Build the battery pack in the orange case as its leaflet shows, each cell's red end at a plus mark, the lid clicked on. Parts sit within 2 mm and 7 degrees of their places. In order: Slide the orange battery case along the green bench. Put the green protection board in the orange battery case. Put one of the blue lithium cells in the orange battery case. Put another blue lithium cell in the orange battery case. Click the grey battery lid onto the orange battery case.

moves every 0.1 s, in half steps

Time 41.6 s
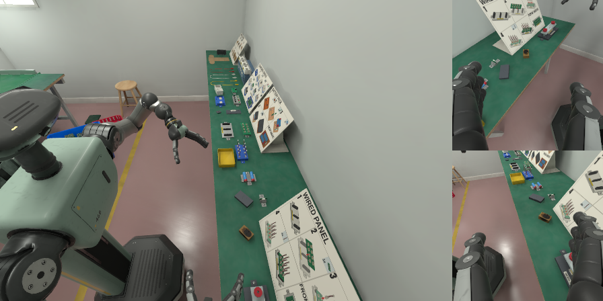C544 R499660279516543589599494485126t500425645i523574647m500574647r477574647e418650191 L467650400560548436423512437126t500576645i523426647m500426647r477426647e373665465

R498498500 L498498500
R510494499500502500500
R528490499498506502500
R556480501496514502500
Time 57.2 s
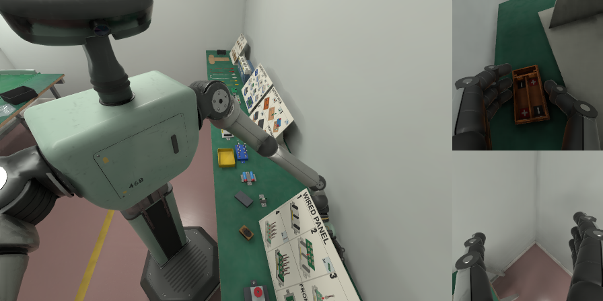C544 R549578145573545449443500418126t500425645i523574647m500574647r477574647e439588210 L616712310511554417405530507045t500533645i523470647m500470647r477470647e547635397

Lt500494500i500506500m500506500r500506500
Lt500494500
Lt500496499i500502499m500502499r500502499
Lt500493498i500502499m500502499r500504499
Lt500491498i500503499m500503499r500505499
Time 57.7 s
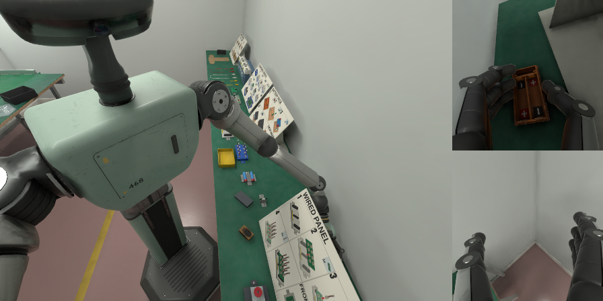C544 R549578144573545449443500418126t500425645i523574647m500574647r477574647e439588210 L616712310511554417405530507037t500530645i523475646m500475646r477471647e547635397

Lt500492498r500506499
Lt500491498i500503499m500503499r500508498
hold
Li500502500m500502500r500509498
L498500502
hold
L498498504
L497486508
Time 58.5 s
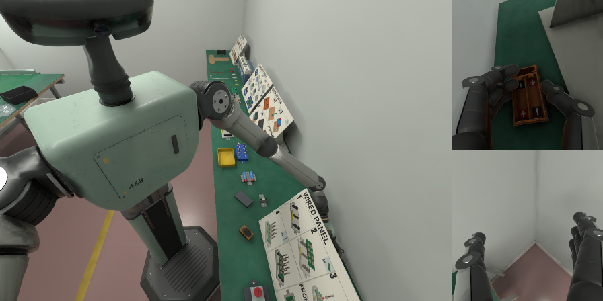C544 R549578144573545449443500418126t500425645i523574647m500574647r477574647e439588210 L616713310512554417405530507032t500529645i523479646m500479646r477471647e547635397

L498472514t500494499i500499500m500499500
L494470532t500497500i500498501m500498501r500507499
L489480557t500498500
L486488583i500498500m500498500
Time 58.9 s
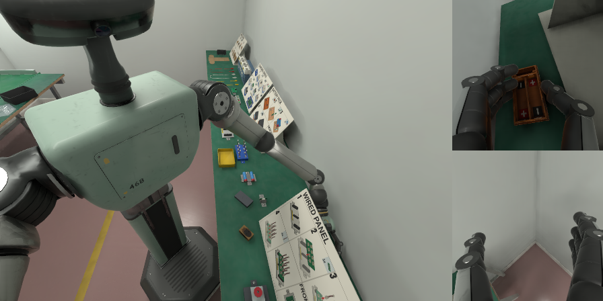C544 R549579144573545449443500418126t500425645i523574647m500574647r477574647e439588210 L615708317512555417405530506034t500530645i523477646m500477646r477471647e544634405

L484494599r500506499
L483496607t500496499
L482496613
L479496610
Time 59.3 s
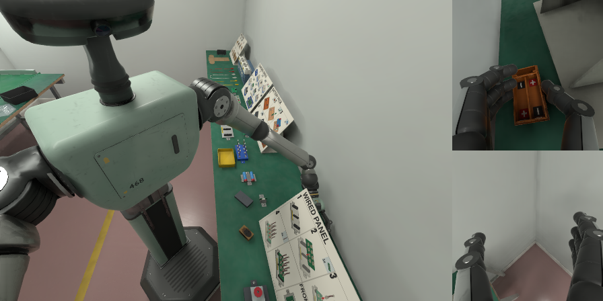C544 R549578145573545449443500418126t500425645i523574647m500574647r477574647e439588210 L613707337512555417405530506036t500530645i523476646m500476646r477471647e539630420

L475496610500498500500
L465498607500494500500t500495499
L455500601498490500500t500496499
L446500596498488500500t500495499i500501500m500501500r500507499
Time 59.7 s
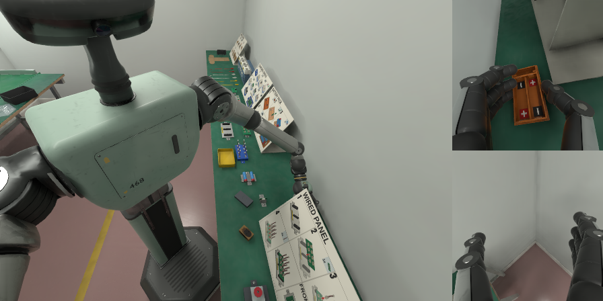C544 R549578145573545449443500418126t500425645i523574647m500574647r477574647e439588210 L606708363516554418405530502036t500530645i523476646m500476646r477471647e530626433

L436500595500486500500t500494499
L431502588500484500500t500493498
L427504584500480500500t500492498i500502500m500502500r500508498
L426506582500480500500t500492498r500509498
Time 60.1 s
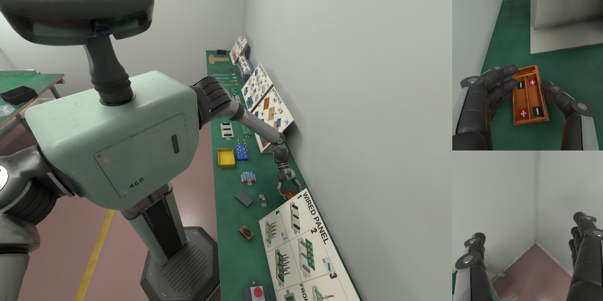C544 R549578145573545449443500418126t500425645i523574647m500574647r477574647e439588210 L593708380524555420405530492034t500529645i523477646m500477646r477471647e510623445

L428504576500482498500e412484530
L445502558498486498500t500494499r500510498
L459502541498490500500t500497499i500499500m500499500r500508498
L479502520500494500500r500507499
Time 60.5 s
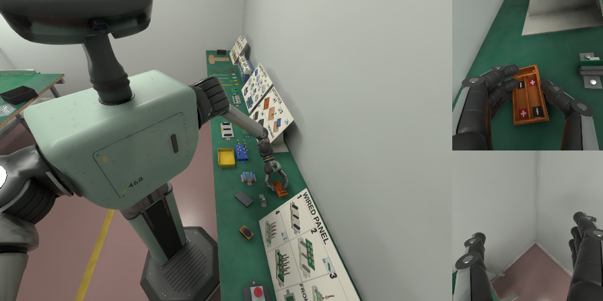C544 R548578145573545449443500418126t500425645i523574647m500574647r477574647e439588210 L579710396534554423407530480032t500529645i523478646m500478646r477471647e495620450

L493500505i500498500m500498500
hold
hold
L498506500
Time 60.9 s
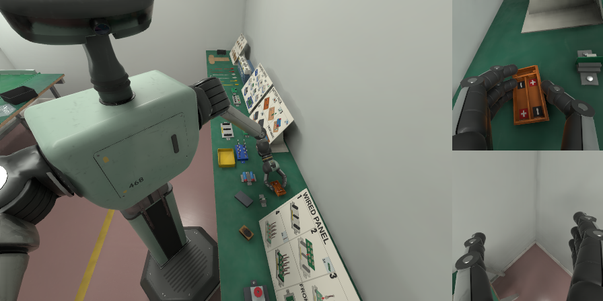C544 R549579145573545449443500418126t500425645i523574647m500574647r477574647e439588211 L579710397535554424407531479035t500529645i523477646m500477646r477471647e493620450

L496512500
L498510500
L498508500t500497500r500505499
Lt500499500r500502500
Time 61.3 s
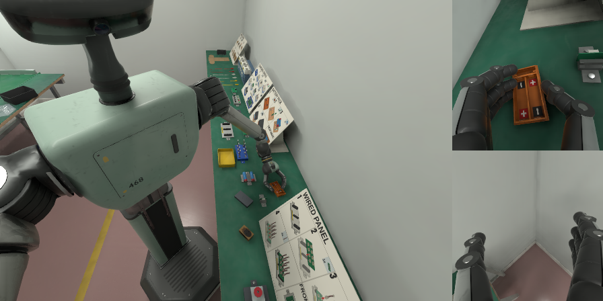C544 R549578145573545449443500418126t500425645i523574647m500574647r477574647e439588210 L579712397535554424407531479035t500529645i523477646m500477646r477471647e494621449

Lt500501500r500499500
Li500499500m500499500
Lt500501500i500498500m500498500r500499500
Lt500501500i500498500m500498500r500499500
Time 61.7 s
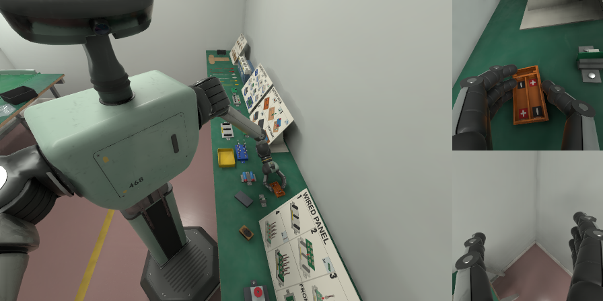C544 R549578145573545449443500418126t500425645i523574647m500574647r477574647e439588210 L579713397535554424407531479037t500531645i523476646m500476646r477470648e494622449

Lt500503500i500496500m500496500r500497500
Lt500506499i500492500m500492500r500495499
Lt500505500i500492500m500492500
Lt500503500r500498499
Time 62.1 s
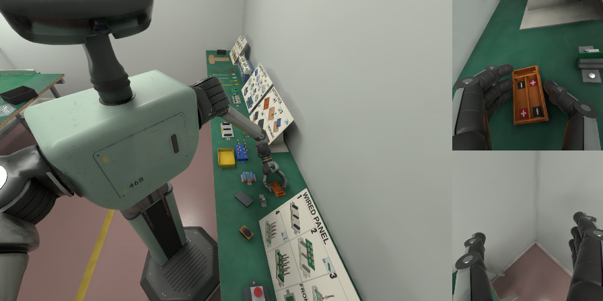C544 R549579145573545449443500418126t500425645i523574647m500574647r477574647e439588210 L579713397535554424407531479048t500535645i523469646m500469646r477466647e494622449

hold
hold
L498496500t500503500i500497500m500498500r500499500
L498484500t500506500i500495500m500495500r500497500
L496468500t500504500i500496501m500496501
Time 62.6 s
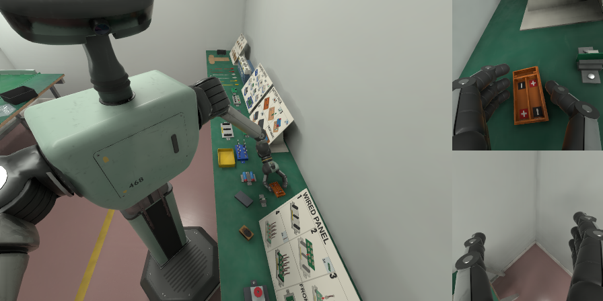C544 R549579145573545449443500418126t500425645i523574647m500574647r477574647e439588210 L579712396535555424407530479055t500537645i523464646m500465646r477464646e494621450

L492452497
L487442492
L485444490r500499500
L487452490
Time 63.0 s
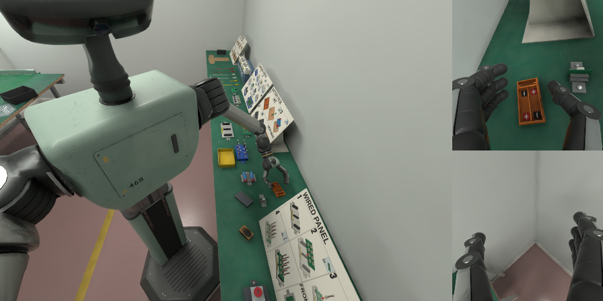C544 R549578145573545449443500418126t500425645i523574647m500574647r477574647e439588210 L577701395535555424407530479059t500539645i523462647m500462647r477463646e488616453

L493472493e484500500
L496490498
hold
hold
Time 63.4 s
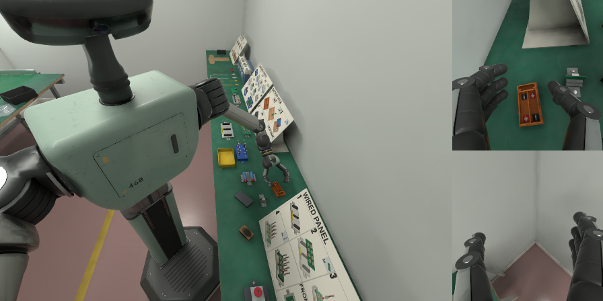C544 R549579144573545449443500418126t500425645i523574647m500574647r477574647e439588210 L576697394535555424407530479059t500539645i523462647m500462647r477462646e485616453

hold
hold
Lt500502501i500497500m500498500r500496501
Lt500511503i500485501m500489502r500483501
Lt500521503i500456495m500477502r500463499
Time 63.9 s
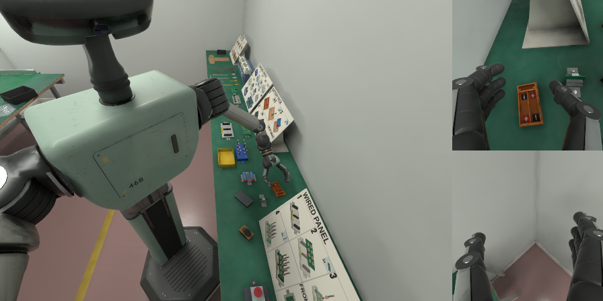C544 R549578145573545449443500418126t500425645i523574647m500574647r477574647e439588210 L576697394535554424407530479072t500545647i523453648m500456648r477452648e485616453

Lt500530500i500452491m500472500r500445485
Lt500527498i500456483m500475498r500459486
Lt500517497i500476487r500476487
Lt500509497i500486489m500493498r500487491
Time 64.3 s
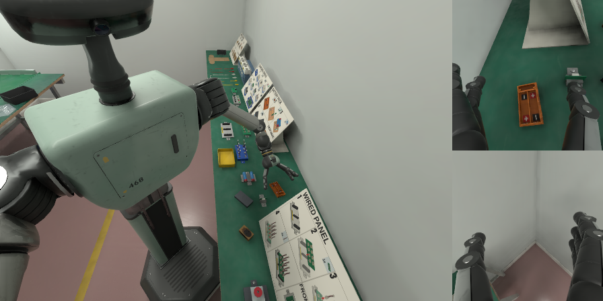C544 R549579145573545449443500418126t500425645i523574647m500574647r477574647e439588210 L576697394535554424407530479126t500573646i523402633m500427647r477403634e485616453

hold
Lt500502499
Li500496496e507492505
Li500496496e514476514
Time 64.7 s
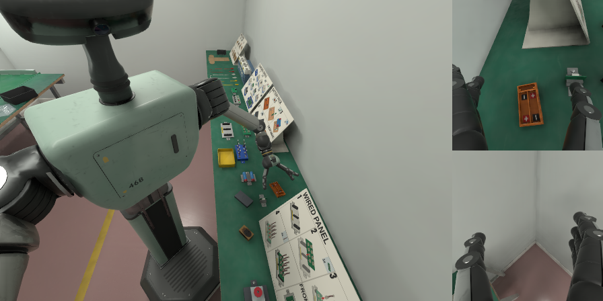C544 R549578145573545449443500418126t500425645i523574647m500574647r477574647e439588210 L576697394535554424407530479126t500575645i523401633m500426646r477399630e486615453

Le522462521
Le524462519
R496502502 L496498500500498500500t500497500m500503500e520470515
R489518505502500498500e500524504 L494498497500494504500t500494500i500496496m500506500e499488506
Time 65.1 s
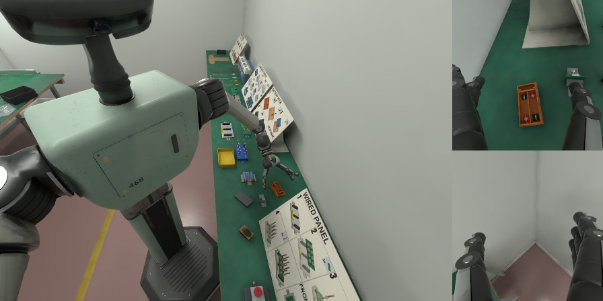C544 R549579145573545449443500418126t500425645i523574647m500574647r477574647e439588210 L576697394535555424407530479126t500574645i523402633m500428647r477399630e490608457

R481542506506500499500e493546507 L489498495501490506500t500491500m500509500e482506498
R471570511508502497500e484570514 L487498494503488508500t500490500m500510500e474510495
R458588513510502497500e472586519 L483498492503488508500t500490500m500510500e474506495
R449604518513504495500e464598528 L483500490503482510500t500491500m500510500e468506496
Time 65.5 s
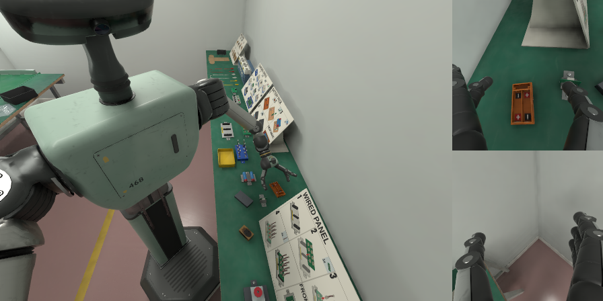C544 R542596147573547451442506419126t500425645i523574647m500574647r477574647e435602213 L573698393538559428408524470104t500562645i523402633m500441647r477399630e485609457

R443602519513506495500e456594531 L481500490505476513500t500493500m500511500
R439600523512506497500e459592539 L481498490504474515500t500494500m500511500
R435598522510506497500e453584543 L481500490504474515500t500494500m500511500
R433600524510508497500e450582548 L481502490504472515500t500493500m500511500
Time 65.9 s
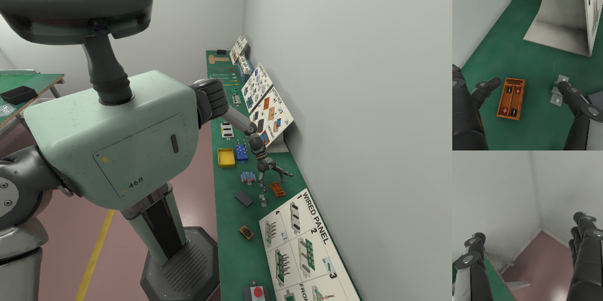C544 R529618152572550452438515423126t500425645i523574647m500574647r477574647e425622221 L570698391544565439413515453083t500555645i523402633m500454647r477399630e477610455

R429594524510510499500e449576552 L481500488502470514500t500492499m500511500
R422592527510510499500e441568553 L481500488502468514500t500491499m500512500
R420586527508510499500 L483500490502468514500t500491500m500512500
R416586528508512501500 L483500490502466514500t500491500m500512500
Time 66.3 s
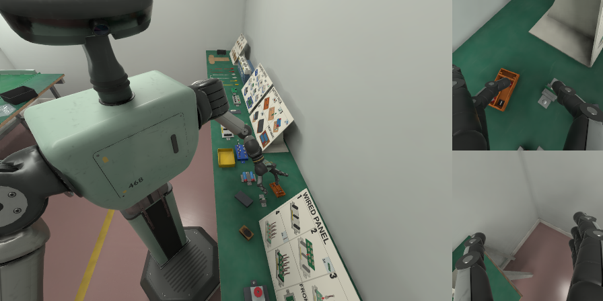C544 R515636157569553451433520428126t500425645i523574647m500574647r477574647e411637233 L567699388549571449423507436063t500547645i523402633m500466647r477399630e468613452

R414580530506512503500 L483498490503466512500t500491500m500512500
R412576532506512503500 L483500490503466510500t500491500m500512500
R407574533504512502500 L483502490503466510500t500490500m500505500
R405568533503512504500e414520562 L483500490501466510500t500489500m500505500
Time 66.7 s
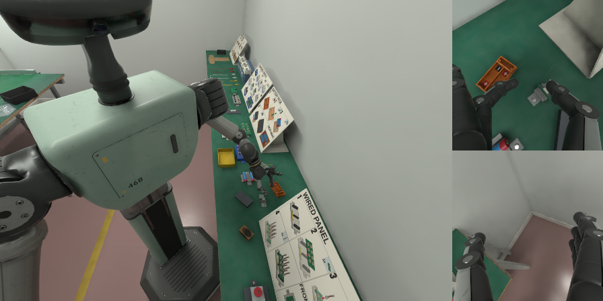C544 R493655164563556446426521436126t500425645i523574647m500574647r477574647e394646246 L563699386554577466444502417039t500536645i523402633m500479647r477399630e461617446

R405564535503512504500e416512562 L485500490501466508500t500488500m500504500
R403560535501512506500e419508567 L485502490501466506500t500488500
R401556536501512506500e423502573 L485502490502464504500t500491500m500501500
R396552540499512508500e424496579 L483502490502464504500t500497499i500496497m500506498r500500499
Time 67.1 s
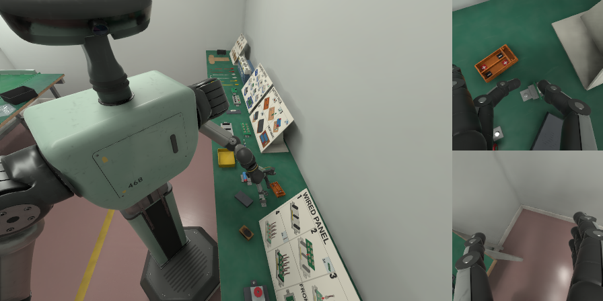C544 R471668172555559442420519443126t500425645i523574647m500574647r477574647e376647261 L560700384557580481468500405024t500524645i523402633m500482647r477399630e453624438

R396548542499510508500e428490580 L483502488500466504500t500499500i500495496m500501500r500499499
R396544542499510510500e432484582 L483504490500468502500t500496500
R394538544497510512500e435478585 L483502490500468502500t500498500i500498498m500501500
R396532546497508512500e439472585 L483502490500470502500t500494498i500501501m500507497r500499499
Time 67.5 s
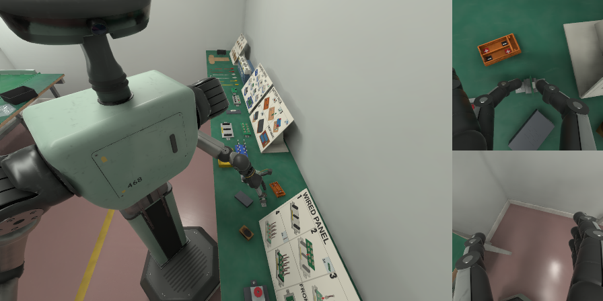C544 R448678181547562437415512449126t500425645i523574647m500574647r477574647e361644279 L556701381558581494492499400019t500522645i523399630m500484646r477400631e444630424

R396530546497508512500e445468586 L485504490500472500500t500498500i500499499m500499500r500497498
R402522545494506513500e454464583 L487504490500478500500t500498500i500498498r500497497
R410518544494504513500e461464576 L487504492502482500500
R433510534497504510500e473470557 L491502495502486498500
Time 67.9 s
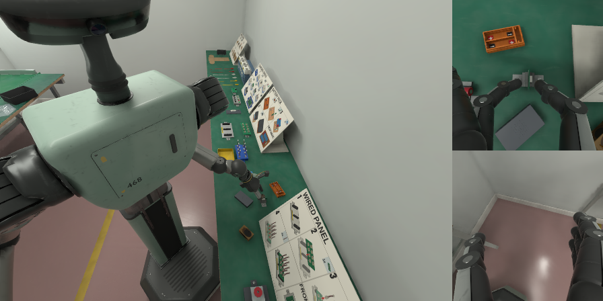C544 R429682189539564434413503451126t500425645i523574647m500574647r477574647e350636296 L553701380558581503506500400018t500519645i523399631m500484646r477398629e438635410

R457506523497502506500 L495502495500488498500
R481502510 L498502498500492500500i500497497
R496502503500500502500
hold
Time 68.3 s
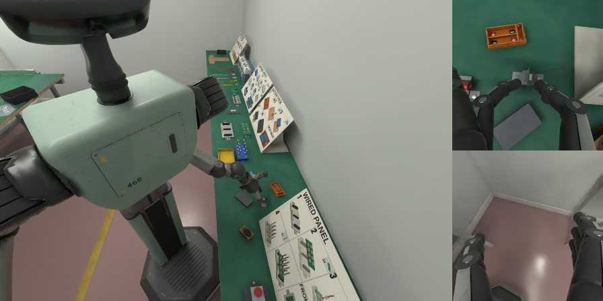C544 R423683192537564433412500452126t500425645i523574647m500574647r477574647e348633302 L552702379558581507512500401018t500519645i523399631m500483646r477397629e436636405

hold
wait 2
L504502500
R504500500
L504502502
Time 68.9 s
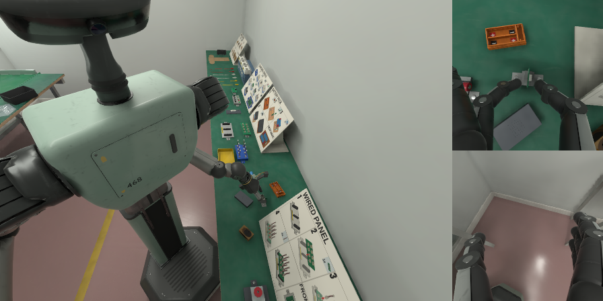C544 R423683192537564433412500452126t500425645i523574647m500574647r477574647e348633302 L553702379559581507512500401018t500519645i523399631m500483646r477397629e437636405

hold
hold
hold
L506518499
L513536495500502500500
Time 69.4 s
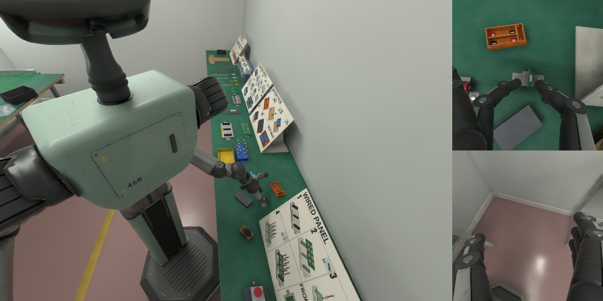C544 R423683192537564433412500452126t500425645i523574647m500574647r477574647e348633302 L553703379558581507512500401018t500519645i523399631m500483646r477397629e437637405

L517542496e523514509
L514536498500502500500e521512509
L512530499
L508522501
